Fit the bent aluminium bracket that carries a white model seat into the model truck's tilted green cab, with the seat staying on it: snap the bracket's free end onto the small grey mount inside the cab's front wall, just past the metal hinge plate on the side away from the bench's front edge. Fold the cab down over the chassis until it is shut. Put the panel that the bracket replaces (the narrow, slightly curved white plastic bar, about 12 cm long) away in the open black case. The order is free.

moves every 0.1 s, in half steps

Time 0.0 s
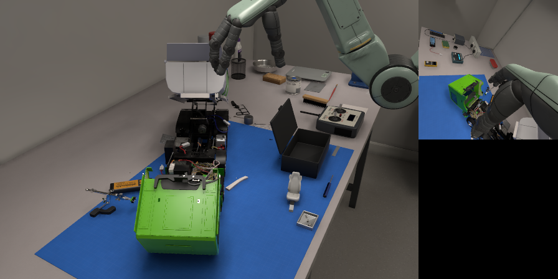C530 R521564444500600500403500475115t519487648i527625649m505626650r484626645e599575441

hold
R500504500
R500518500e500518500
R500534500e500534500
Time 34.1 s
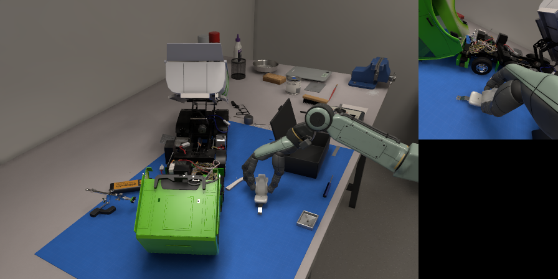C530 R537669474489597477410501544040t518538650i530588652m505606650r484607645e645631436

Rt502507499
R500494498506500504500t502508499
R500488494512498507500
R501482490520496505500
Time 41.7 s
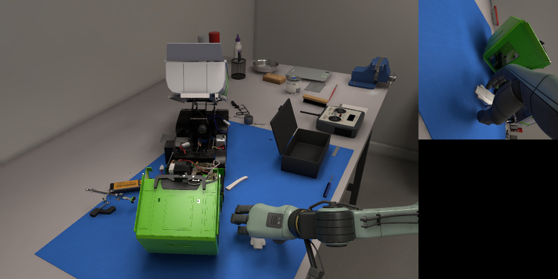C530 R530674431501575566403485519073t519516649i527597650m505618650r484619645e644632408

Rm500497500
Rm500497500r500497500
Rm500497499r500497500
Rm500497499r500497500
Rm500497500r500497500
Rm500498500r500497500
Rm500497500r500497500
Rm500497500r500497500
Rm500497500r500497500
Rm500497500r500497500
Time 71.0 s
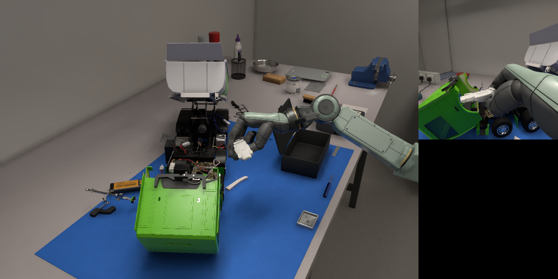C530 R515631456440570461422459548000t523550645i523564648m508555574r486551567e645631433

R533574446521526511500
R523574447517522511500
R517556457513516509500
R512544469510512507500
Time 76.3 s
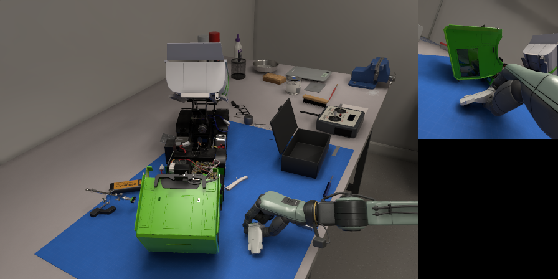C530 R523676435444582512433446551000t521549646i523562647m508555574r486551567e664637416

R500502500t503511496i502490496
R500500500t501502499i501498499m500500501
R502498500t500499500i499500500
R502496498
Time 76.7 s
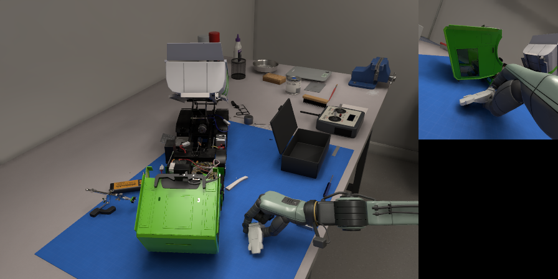C530 R523675435444582512433446551000t521548646i523564648m508555574r486551567e664638416

R502496498t500499500i499500500
R502496500t500499500i500500499
R502494500t500496500i500504500r500500501
R502494500t499488501i499513501m500501505r500498505
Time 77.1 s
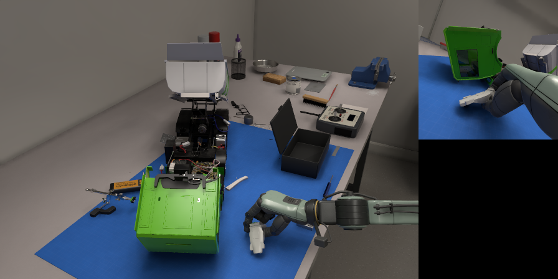C530 R524675435444582512433446551000t521545646i523565647m508555575r486552567e664638416

R502494498t499481502i498517502m500498507r500499506
R502496498t499483502i498517502m500498507r500499506
R502498498t499482501i498514501m500498509r500499507
R502500500t499482501m500499506r500499506
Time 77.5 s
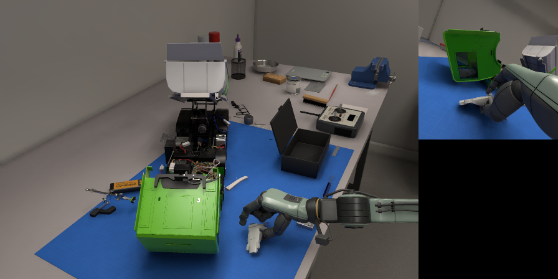C530 R524673434444582512433446551019t521532647i520585650m508553583r486550575e665638416

R502500500t498481501i499505500m500500503r500499505
R504502498t498483501m500500503
R504504498t498484501
R504504498t498485501
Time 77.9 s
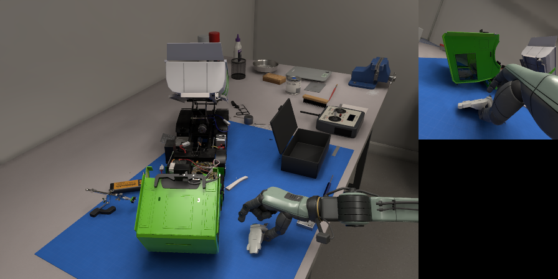C530 R524672434443582512433446551030t520523648i520590650m508553589r486549580e665638416

R504504498
R506504498
R506504498
R504504500t499490501
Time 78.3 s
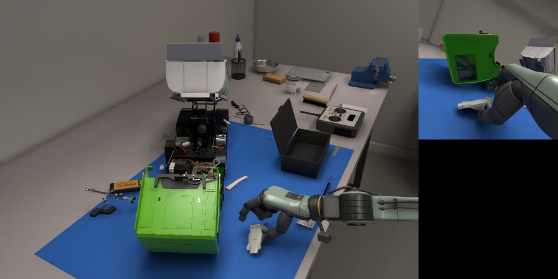C530 R525671434444582512433446551034t519519648i520591650m508553589r486549580e666638416

R504504500
Rt499492501
Rt499494501
Rt499495500
hold
R502506500t499496500
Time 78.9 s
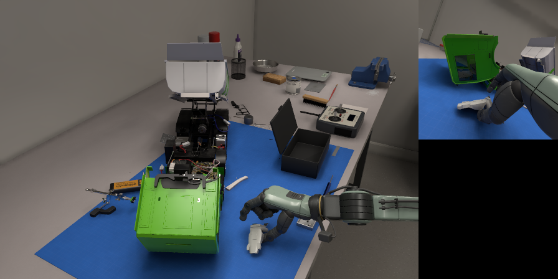C530 R525671434444582512433446551035t520518649i520591650m508553589r486549580e666638416

R502504498t499497500
R506504498t498497500
R510502497t499498500
R514502495
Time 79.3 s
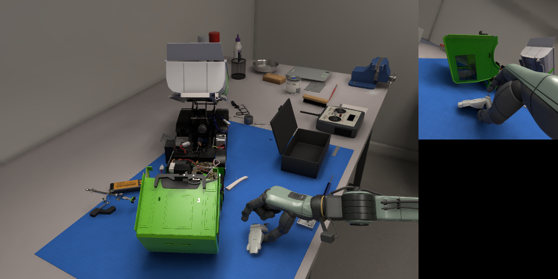C530 R527671433444582512433446551034t519518649i520591650m508553589r486549580e667638416

R516502493t499499500
R516500493t499499500
R516500493t499500500
R516494495498498500500
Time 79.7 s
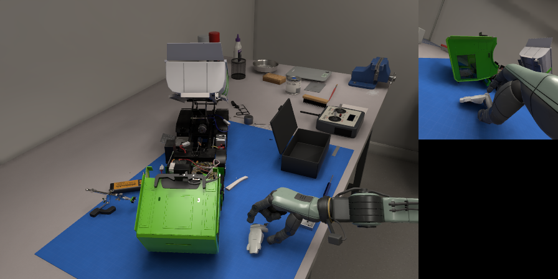C530 R531670432444582512432446551034t518519649i520591650m508553589r486549580e671638415

R512478497492496498500t500501500
R508466500486494497500t501502500
R506466506480492497500t501503500
R507474512478490495500
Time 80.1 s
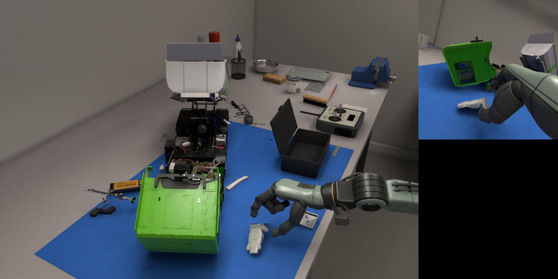C530 R533664432446584499429454553032t519521649i520591650m508553589r486549580e673638416

R509488519476488495500
R511498521474488494500
R513502523472488494500
R515502523470488494500
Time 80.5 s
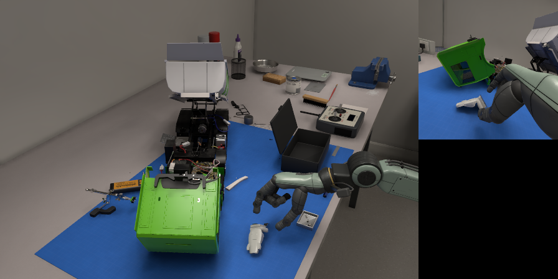C530 R536663436450584477422468554031t519521649i520591650m508553589r486549580e673638417

R515504523470488494500
R515506525470488492500
R511504519476490495500
hold
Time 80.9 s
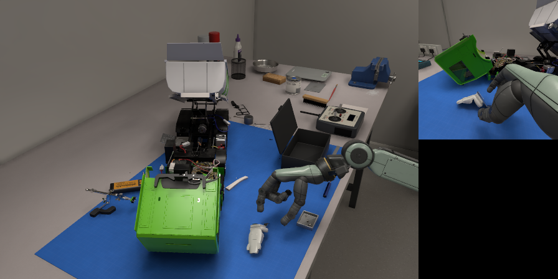C530 R538664439456579458417482552031t519521649i520591650m508553589r486549580e670638419

hold
R500500498500500500500
hold
R498500502500500498500t501502500i500498500
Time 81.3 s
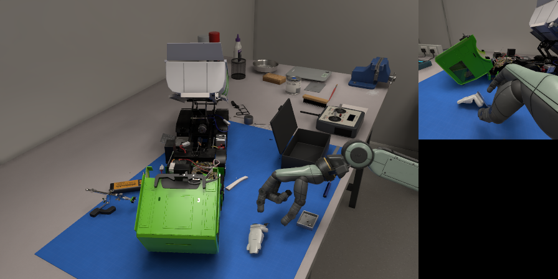C530 R539664439456579457417482552031t519521649i520591650m508553589r486549580e670638419

R494500502496500492500t501505499i501496499
R490500503493500486500t502517497i502484497m500500498r500500497
R482502505489500477500t500501500i500499500m500500501r500499500
R478502507486500471500t500510498i500491499m500500499r500500499
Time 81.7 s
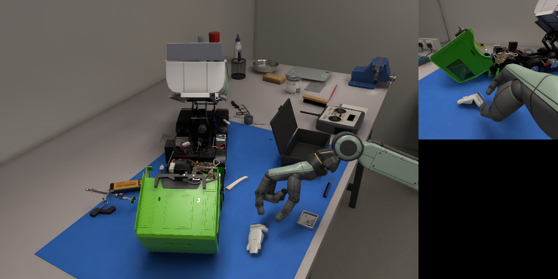C530 R536665440467581452415497553019t520530648i521583649m508552589r486548579e663637422

R475502509484500469500t499492501i498507501m500500501r500500502
R477502509486500469500i499505501m500500501
R480502507486500469500
R480504505488500473500
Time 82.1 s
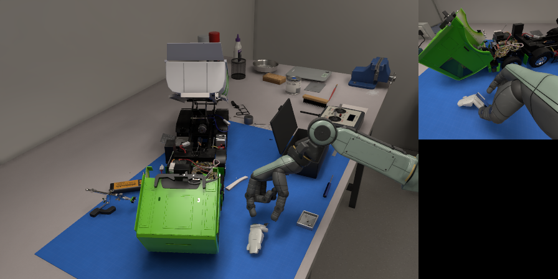C530 R532665441486580442417523552026t519525648i520587650m508552590r486548580e647633429

R484512497493500482500
R491518489497500490500
R497520484
R499520482
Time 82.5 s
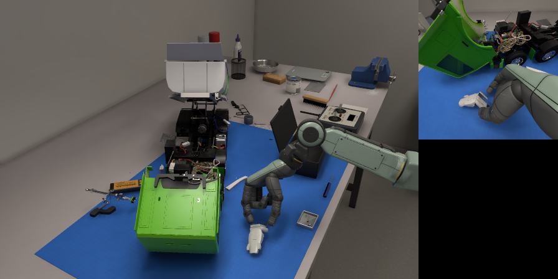C530 R530669438491579440419530551027t519524648i520588650m508552590r486548580e641630430

R499520484
R499516488
R498508494
hold
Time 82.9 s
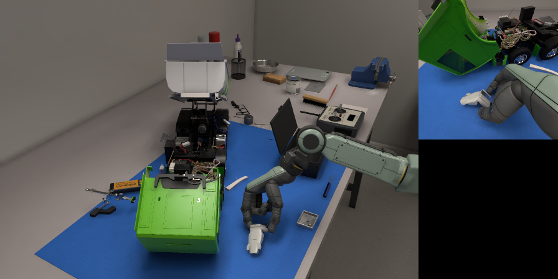C530 R530672436491579440419530551027t519524648i520588650m508552590r486548580e642631429

R500500500
hold
Rt500502500i500498500
Rt500505500i500495500
Ri500495500
Rt500504500i500495500
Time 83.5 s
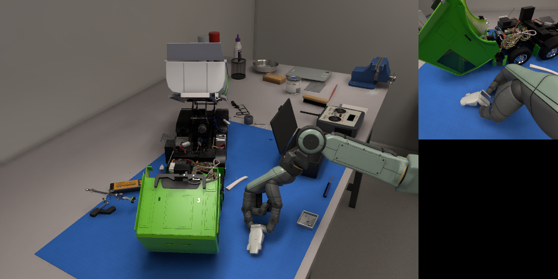C530 R530672436491579440419530551020t519529648i520583650m508552590r486548580e642631429

Rt500503500i501494500
Rt500503500i501494500
Rt500505499i501494498m500500499r500500499
Rt501517496i502484495m500500497r500500497
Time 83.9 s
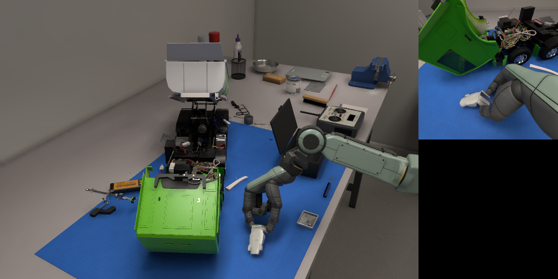C530 R530672436491579440419530551017t520530648i521579650m508552589r486548579e642631429

Rt503528492i504474491m500499496r500500496
Rt503529491i504474491m500500496
Rt503529491i505473491m500500496r500500497
Rm500500496r500500497
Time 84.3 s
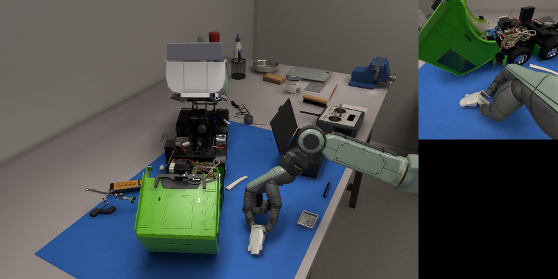C530 R530672436491579440419530551014t520532648i522578650m508552584r486548575e642631429

Rm500500496r500500497
Rt503529490i503473490m500500496r500501497
Rm500500496r500501497
R500496500
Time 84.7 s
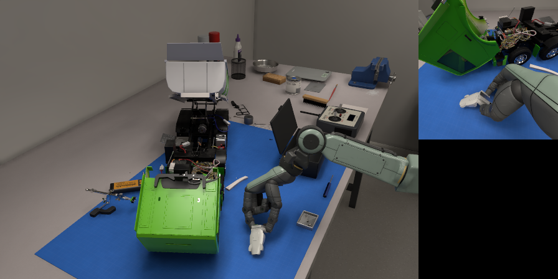C530 R530672436491579440419530551014t519532648i521578650m508552579r486549571e642631429

R500486500m500501497r500501497
R500470502
R496452506498498502500
R491440515498496508500t504529490m500501499r500501498
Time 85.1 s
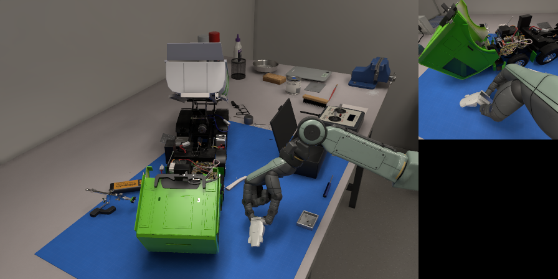C530 R529664437490579439418529550015t519532648i521578650m508553577r486550569e641630430

R484434531495492514500
R477432545493490520500
R473428552493488522500
R473430552493488524500
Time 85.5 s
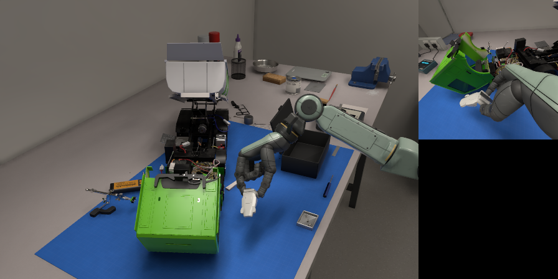C530 R524648447484574435411518542015t519532648i521578650m508554576r486551567e637627436

R471430550493488524500
R471430550495488524500
R471428552495488524500
R473432550493490524500
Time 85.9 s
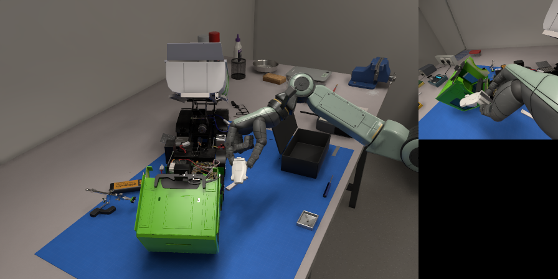C530 R517632458477567430406502533015t519532648i521578650m508554576r486551567e630621446

R480446541493492520500t505529490r500501500
R486464527495494512500
R493482512
R498494502500500502500
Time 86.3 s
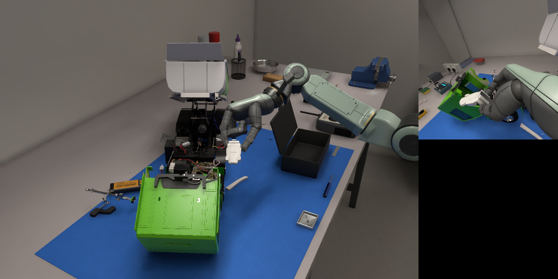C530 R514625463475564427404496529015t521532648i521578650m508554576r486552567e626616452

hold
hold
hold
hold
Re498508502
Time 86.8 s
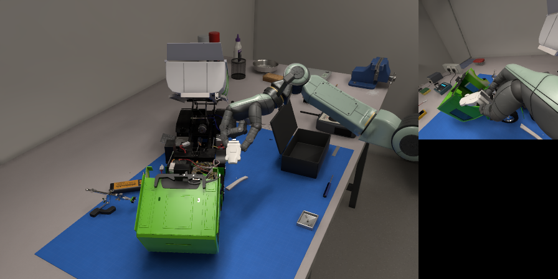C530 R514625463475563427404496529015t521532648i521578650m508554576r486552567e627616452

R500498498e496514502
Re494518504
Re494520504
Re492524506
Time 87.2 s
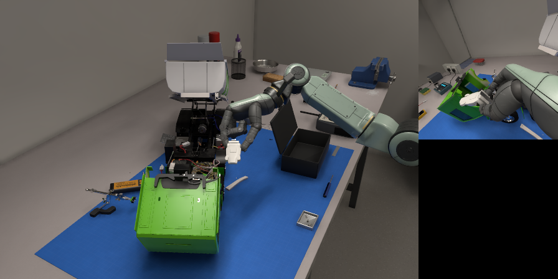C530 R514625463475564427405496529015t521532648i521578650m508554576r486552567e626620453

R500498500e492528506
Re490530507
Re490530507
Re490528507
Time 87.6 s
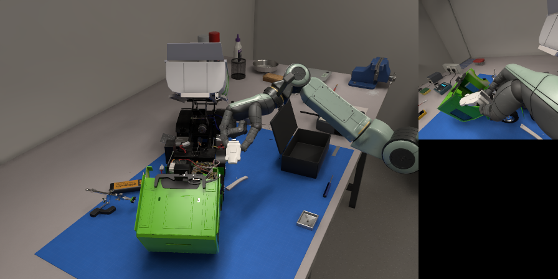C530 R514625463475564427405496529015t521532648i521578650m508554576r486552567e624627454

Re490526507
Re490526507
Re490526507
R500500500e488526507
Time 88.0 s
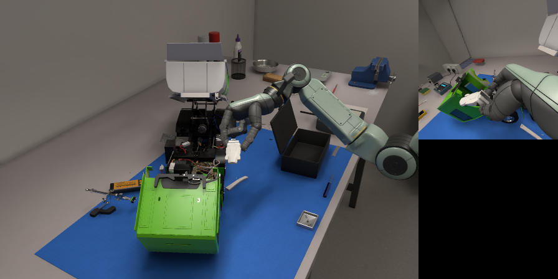C530 R514625463475564427405496529015t521532648i521578650m508554576r486552567e621633456

Re490524507
R500500500e492518506
Re494512506
Re496510504
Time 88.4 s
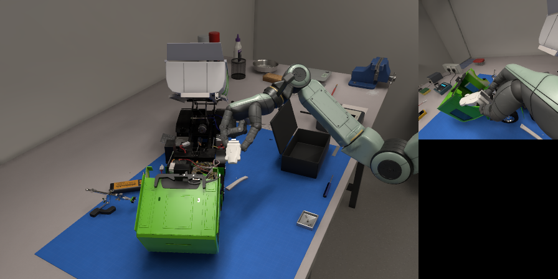C530 R514625463475564427404496529015t521532648i521578650m508554576r486552567e619637457

hold
hold
hold
hold
R478500501500498502500
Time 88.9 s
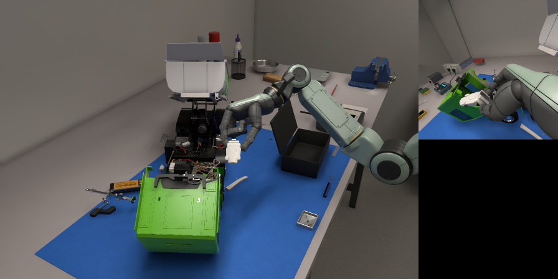C530 R514625463475563427404496529015t521532648i521578650m508554576r486552567e619638457

R452498503502498504500
R428496504502496504500
R412498505502496506500
R410498501504498506500
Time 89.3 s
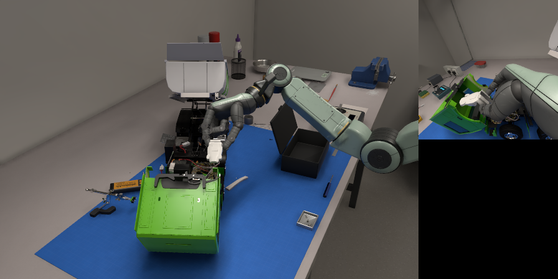C530 R500624464475563426404492526015t521532648i521578650m508554576r486552567e610628459

R416502497506498504500
R420504491
R425510485504502500500
R431518478506502500500
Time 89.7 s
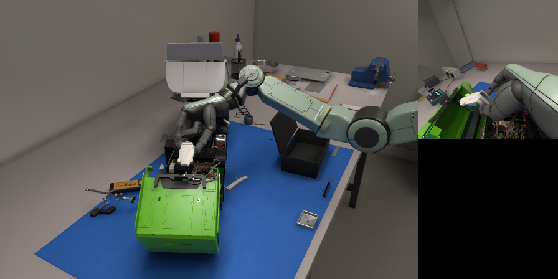C530 R482626463476565428403491524015t521532648i521578650m508554576r486552567e599612460

R450528461
R469536444
R482538439
R490536441
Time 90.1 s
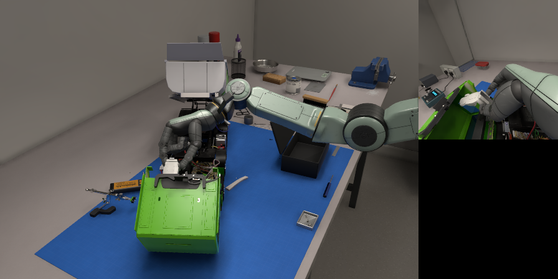C530 R474633452476566429403490524015t521532648i521578650m508554576r486552567e595611454

R495536444
R495534444
R495528448
R497526454
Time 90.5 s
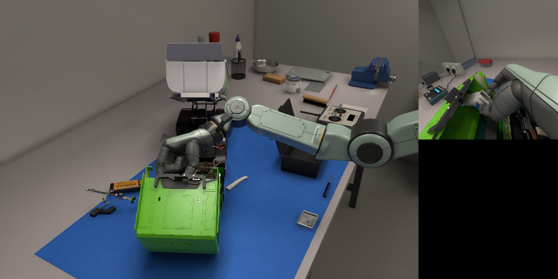C530 R472640440475566429404490524015t521532648i521578650m508554576r486552567e596618446

R498524460502502500500
R498522464
R498520468502500500500
R498520472
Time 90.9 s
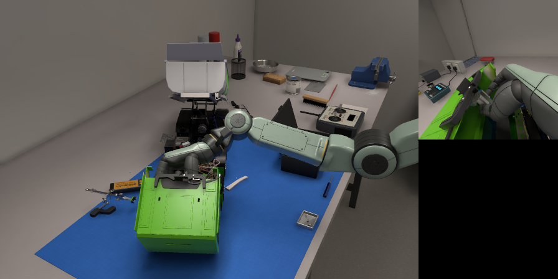C530 R472646432475567430404489525015t521532648i521578650m508554576r486552567e597622442

R497518484
R498516498
R500514508
R499514510
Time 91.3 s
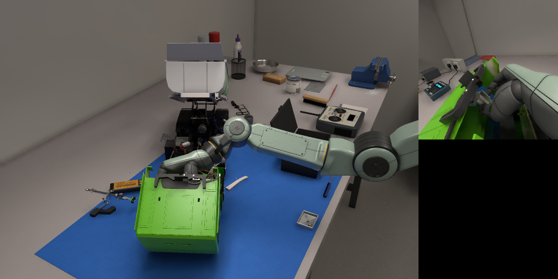C530 R471649430475567430404489525015t521532648i521578650m508554576r486552567e597622441

R500508506
hold
R500500500
hold
hold
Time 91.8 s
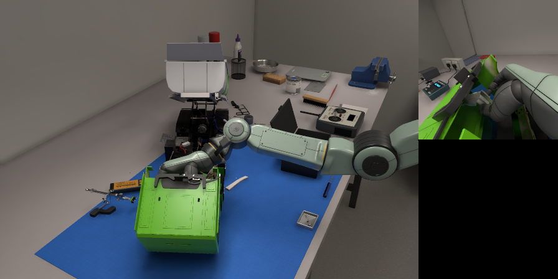C530 R471651431475567430404489525015t521532648i521578650m508554576r486552567e597622441

R500496504504498500500
R500492508508498500500
R501490512512498501500
R501492512512500499500
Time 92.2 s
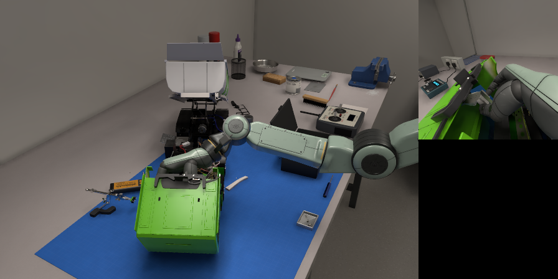C530 R471650433475571434403488523015t521532648i521578650m508554576r486552567e597621441

R500494508508502498500
hold
hold
hold
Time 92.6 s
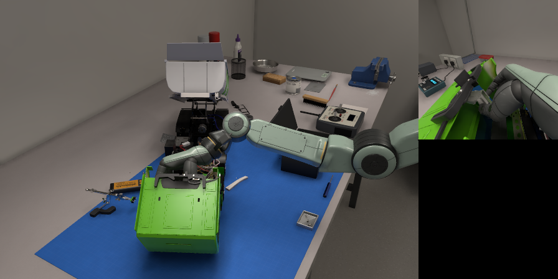C530 R471649434475573436403488523015t522532648i521578650m508554576r486552567e597621441

R500500500t501534487i505469488
R500500498502498500500t502538485i506465485
R500500498504498500500t502539484i506464484
R500500498504500500500i507464484
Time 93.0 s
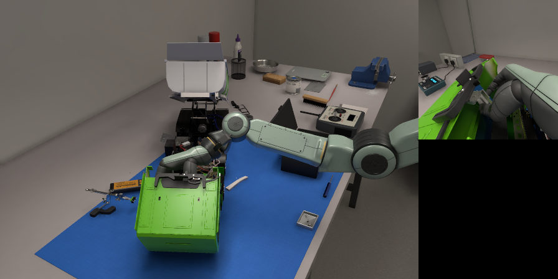C530 R471649433476574437403487522014t522533648i522578650m508554576r486552567e596621441

R500500496504500500500
R500500494504500500500
R500504494506500500500
R498504492506498500500
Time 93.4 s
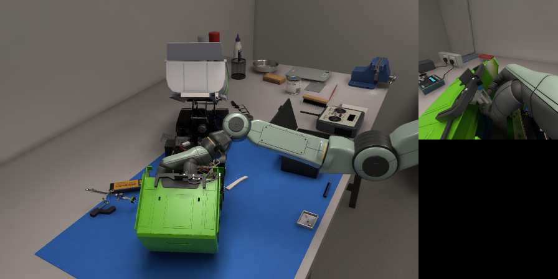C530 R471649433475576440403486522014t522533648i520578650m508554576r486552567e597622440

R498504492
R498506492504498498500
hold
R500506496502500500500
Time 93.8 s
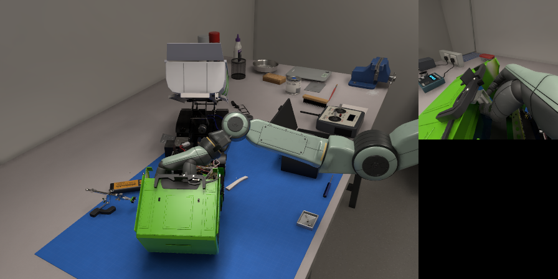C530 R471649432476578441403486521014t522533648i520578650m508554576r486552567e596621440

hold
hold
R500500500
hold
